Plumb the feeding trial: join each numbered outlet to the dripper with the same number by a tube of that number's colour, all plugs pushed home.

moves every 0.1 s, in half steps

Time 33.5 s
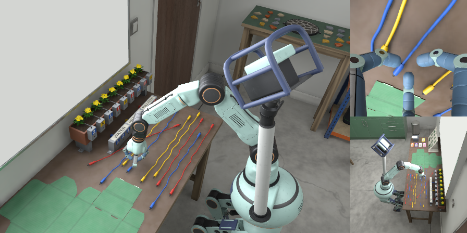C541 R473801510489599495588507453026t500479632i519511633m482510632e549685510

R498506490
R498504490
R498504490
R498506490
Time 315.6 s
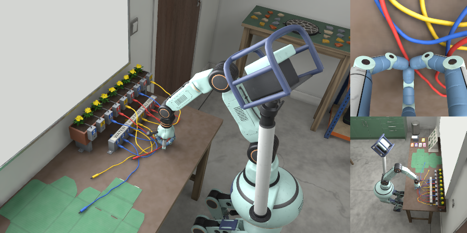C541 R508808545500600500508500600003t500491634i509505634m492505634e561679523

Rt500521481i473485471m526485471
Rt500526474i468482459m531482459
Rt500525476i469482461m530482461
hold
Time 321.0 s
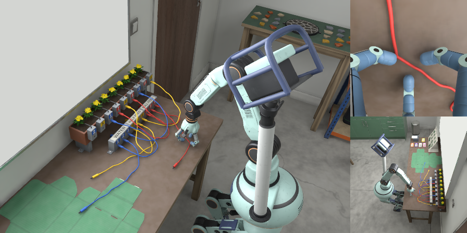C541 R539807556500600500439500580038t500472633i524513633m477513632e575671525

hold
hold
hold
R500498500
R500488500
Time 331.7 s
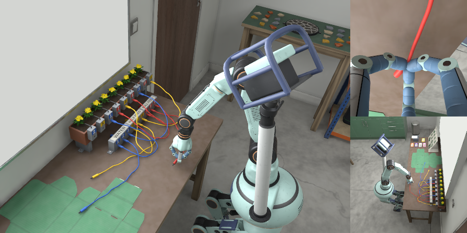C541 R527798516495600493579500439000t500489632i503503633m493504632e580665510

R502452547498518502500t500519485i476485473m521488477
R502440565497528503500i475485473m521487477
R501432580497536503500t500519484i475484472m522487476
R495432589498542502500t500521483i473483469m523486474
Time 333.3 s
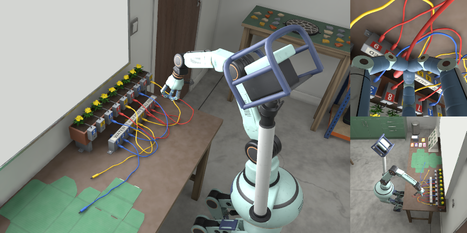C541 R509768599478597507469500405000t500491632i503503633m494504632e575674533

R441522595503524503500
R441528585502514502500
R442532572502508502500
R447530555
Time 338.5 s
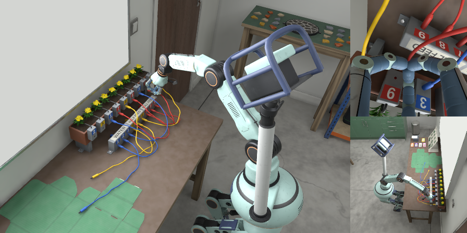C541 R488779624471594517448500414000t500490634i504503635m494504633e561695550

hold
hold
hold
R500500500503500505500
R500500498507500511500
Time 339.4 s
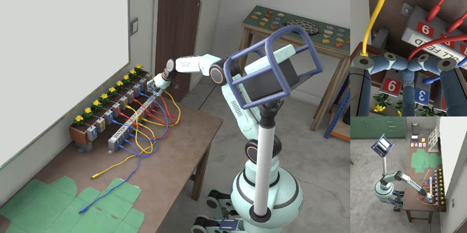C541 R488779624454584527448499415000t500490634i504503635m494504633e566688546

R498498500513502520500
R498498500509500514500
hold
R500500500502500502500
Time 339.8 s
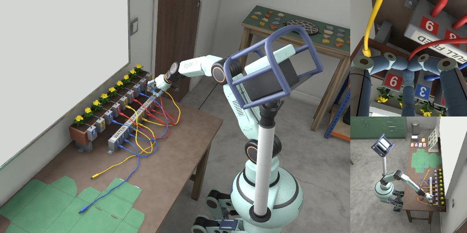C541 R487778624447578532448500415000t500490634i504503635m494504633e568685545

hold
hold
R500500500498502500500
R498500500
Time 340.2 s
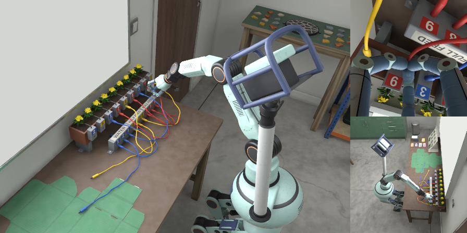C541 R488778624447578533447499415000t500490634i504503635m494504633e568685544

R496500501500502500500
R494500501
R492502502
R492502502
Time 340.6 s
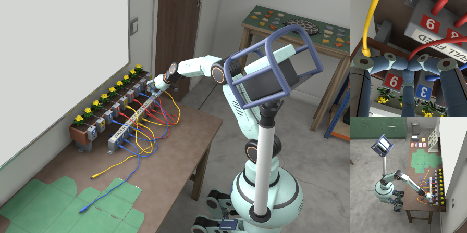C541 R486778625447578533446500416000t500490634i504503635m494504633e567686545

R493502504
R495502503
Rt500517487i477486477m518489481
R497502503t500519484i475485472m521488477
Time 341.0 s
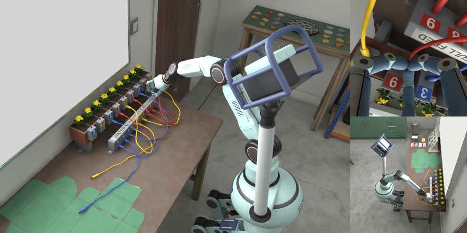C541 R486779625447578533446500416000t500490634i504503634m494504633e566686545

Rt500521481i473483467m524487472
Rt500523478i471482462m526485468
Rt500526474i468481455m528484461
R497500503m528484462
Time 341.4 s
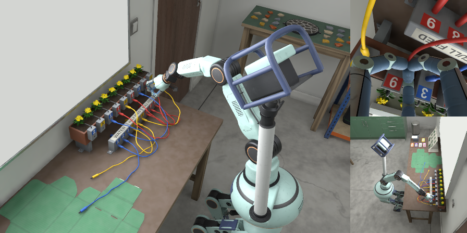C541 R486779625447578533446500416000t500490633i504503634m494503633e566686545

R495498505
R492500508
R490504510i468480456
R486504511t500526475
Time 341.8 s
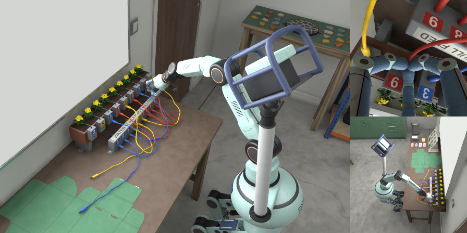C541 R485779626447578533446499416000t500490633i504503634m494503633e566687546

R486502509
R484500510
R482502510
R482504510
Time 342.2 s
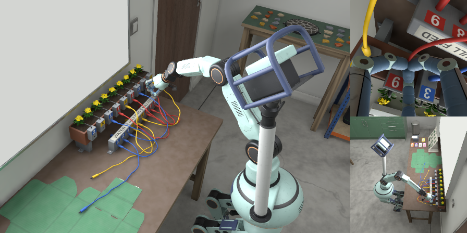C541 R484778626447578533446499416000t500490633i504503634m494504633e565688546

hold
hold
hold
hold
hold
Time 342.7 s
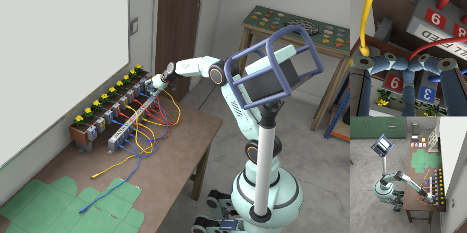C541 R483779626447578533446499416000t500490633i504504634m494503633e565688546

hold
hold
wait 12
R497500505500500500500i469480457
R502500500t500522479i473482465m524486469
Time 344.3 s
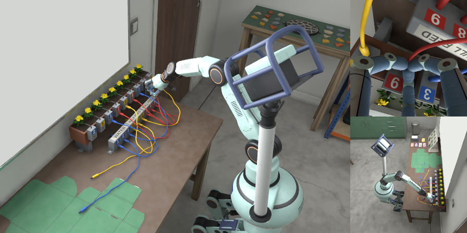C541 R484779626448579533446499416000t500490633i503504634m494503633e565688546

R502500500t500507491i490492486m510495487
R502498500t500492498i510504497m492505498
R504496499t500488500i515507499m487507500
R507494496t500488501i518507501m488508502
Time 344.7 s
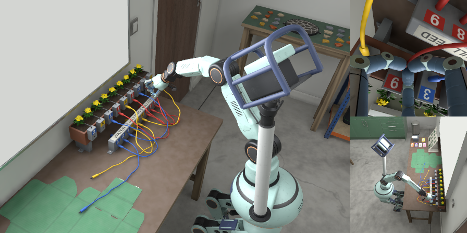C541 R484779626447578533446499416010t500484631i509506630m489506630e566687546

R512486489t500493501i511505502m492505502
R514478480500498498500t500499500i504502501
R514468460497494497500
R508462437497488495500i499500500
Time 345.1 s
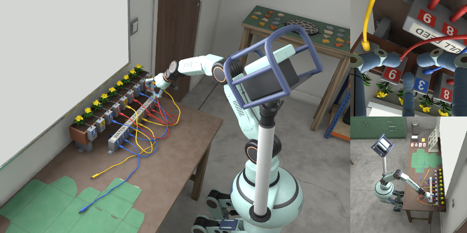C541 R487774621448579531448499415028t500478632i519511632m481511632e569683542

R497462413496480493500
R485466395493472489500
R472476385493468487500
R462484384495464485500
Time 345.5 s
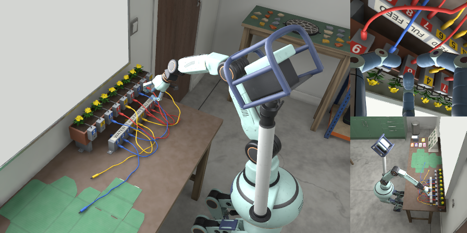C541 R484767599449584519465500406027t500479632i519511632m481511632e572675532

R455490383495462485500
R451494382497464484500
R449500382497464484500
R448504385497464484500
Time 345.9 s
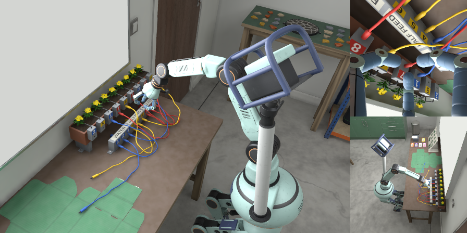C541 R474765572456590504492500400027t500479632i519511632m481511632e568674526

R448508385498464484500
R446510385501462485500
R446516385501462485500
R444520387501464485500
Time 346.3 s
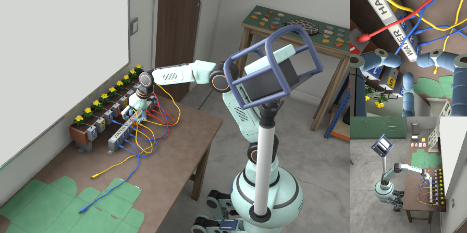C541 R463768546468594494520500402027t500479632i519511632m481511632e560679521

R445526389503464485500
R443532390505464487500
R443540390505466487500
R444548394506468489500
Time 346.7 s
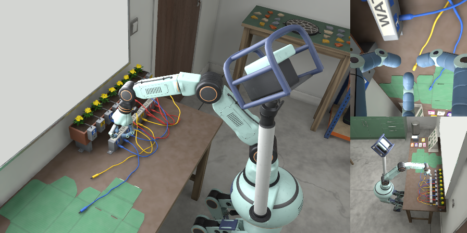C541 R451775522481598490546500411027t500479632i519511632m481511632e546690514

R448560403504472491500
R451570410503476493500
R457576426503484495500
R464576440502492498500
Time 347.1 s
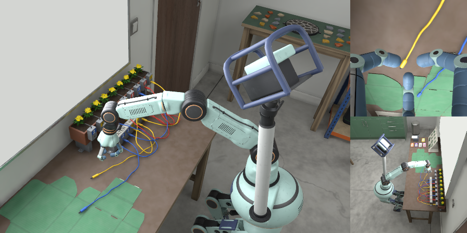C541 R440790502489599491561499420027t500479632i519511632m481511632e532707506

R474566459
R484554475
R491536488
R495520495
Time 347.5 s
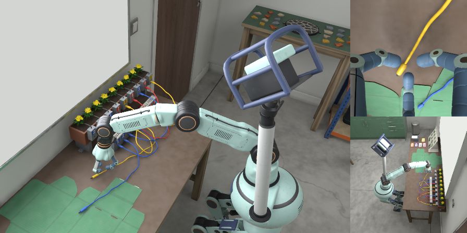C541 R437802495490599491561499421027t500479632i519511632m481511632e527717502

R498508498
hold
hold
R500500500
R499502494500498500500
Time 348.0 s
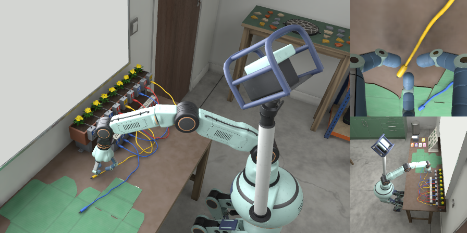C541 R436803495489599491561499421027t500479632i519511632m481511632e527717502

R496504491
R496504491502498500500
R496504491
R495504489500498502500
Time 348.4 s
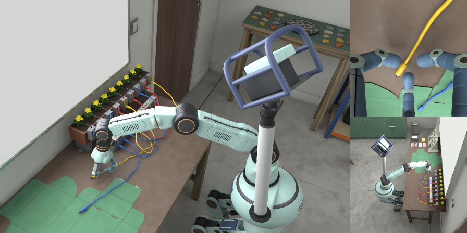C541 R435804493490599491563500422027t500479632i519511632m481511632e526719501

R495504489
R496504491500498500500
R496506491
R496508493500498500500
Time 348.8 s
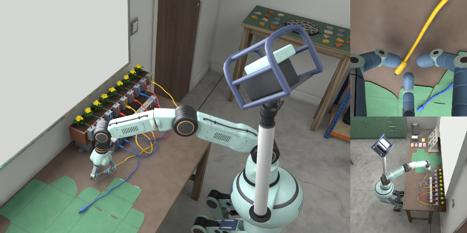C541 R434805491489599491564500423027t500479632i519511632m481511632e526721500

R499510496
R500510500
R500510500
R500510500
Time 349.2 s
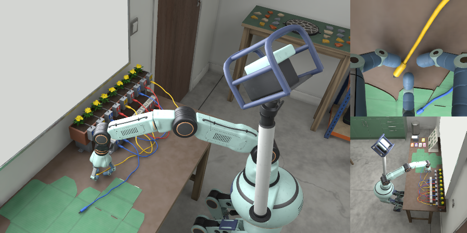C541 R434807490489599491564500423027t500479632i519511632m481511632e525722500

R500508500
R500506500
hold
R500504500i500500501
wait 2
R500502502t500505500i497498501m504498500
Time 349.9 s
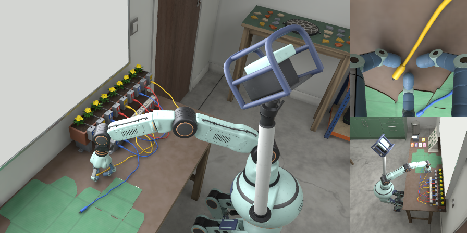C541 R434808490489599491564500423026t500479632i518511631m481511632e525722500

hold
Ri497498501m504498500
Rt500504500i497498501m504498500
Ri497498501m504498500
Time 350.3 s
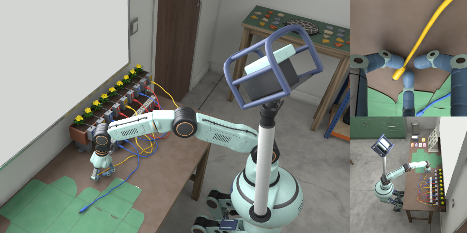C541 R435808491489599491564500423017t500484632i514509632m485509632e525722500

Rt500504500i497498501m504498500
Rt500504500i496498500m504497500
Rt500504500i496498500m500499500
Rt500499500i496497501m499500500
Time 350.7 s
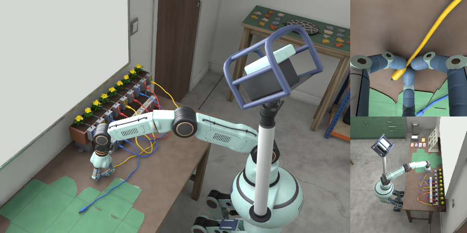C541 R435808491489599491564500423009t500488633i510506632m488507633e525722500

Ri496497501
Ri496497500
Ri496497500
Ri495497500
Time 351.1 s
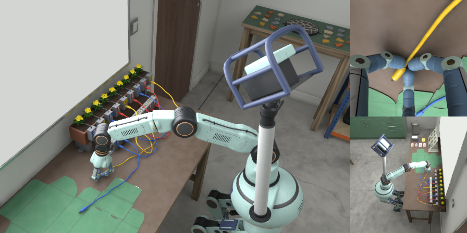C541 R435808491489599491564500423008t500486633i506504633m487507633e525722500

R500500500
R500498500i495497500
R498494500t500506497i493496494m507496495
R500484500t500516489i482489480m520489483
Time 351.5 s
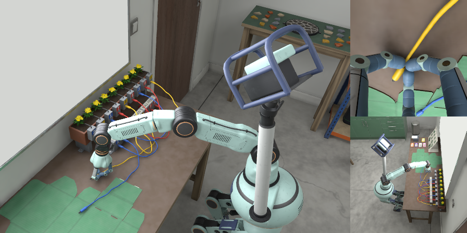C541 R434807491489599491564500423005t500486633i503502634m488507632e525722500

R500474500t500524480i474485464m528484470
R500470500t500525477i471483459m527484469
R500472500t500522481i473484465m524486473
R500480500t500519485i476485472m521488477
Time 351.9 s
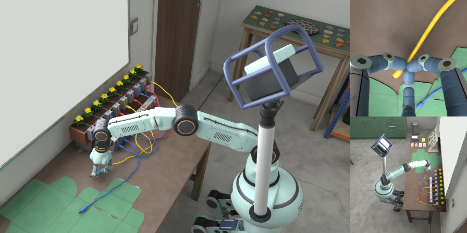C541 R435801491489599491564500423000t500489632i503503633m493504631e526719500

Rt500516489i479486479m517490483
Rt500513491i482488483m514491487
Rt500514490i481488482m515491486
Rt500515489i481487480m516490484
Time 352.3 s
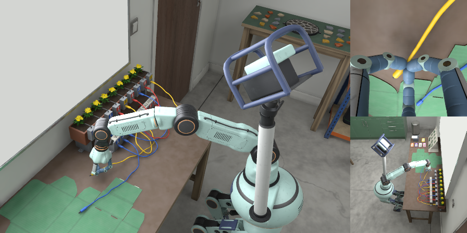C541 R435800491489599491564500423001t500488633i503503633m493505632e526719500

Ri480487480
R500498502
R503488505500506500500
R509474512500512502500t500516489
R517458521498522502500t500516488i480487479m517490483
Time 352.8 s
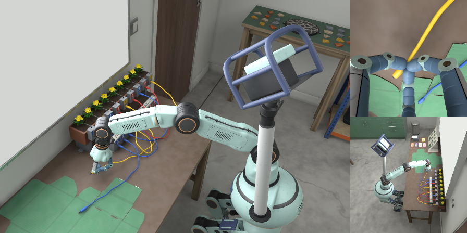C541 R435798492488599492561501420001t500489633i503503633m493505632e528716501

R523442528497532505500t500517488i479486478m518489482
R528434535497542505500t500517487i478486477m518489481
R535428539497550505500t500518486i477485474m520488479
R541430544497554507500t500521483i474483470m522486475
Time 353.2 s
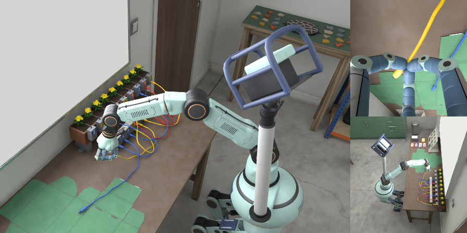C541 R441784500482598494533500406000t500489633i503504633m493505632e537699504

R545434547499554506500t500523481i472482465m525485471
R548440551499554506500t500525478i471481460m527484466
R547450555499554506500t500525476i470480457m528483464
R543466562501554506500t500525476
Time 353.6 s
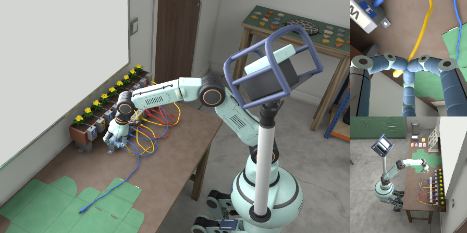C541 R451771511475597502493500400000t500490633i503504633m493505632e550684507

R534482568501552506500
R515502568503542505500
R496518564503532503500i469480457
R479530554500522502500
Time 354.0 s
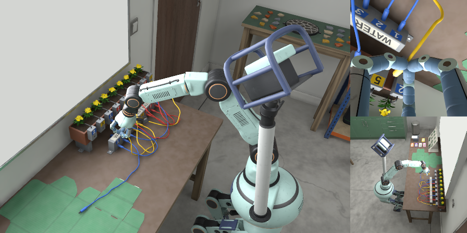C541 R455770526473596511461500408000t500490633i503504633m493504633e553681511

R472532541500512502500t500525476
R473526526m527483463
R477518515
R484514510
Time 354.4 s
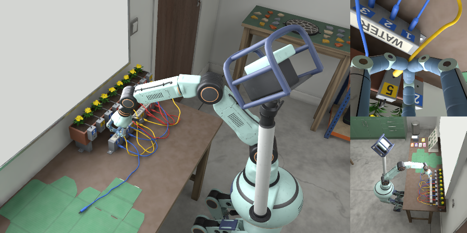C541 R449776533473596513456500410000t500490633i503504633m493504633e548687513

R491510506
hold
hold
R498500500
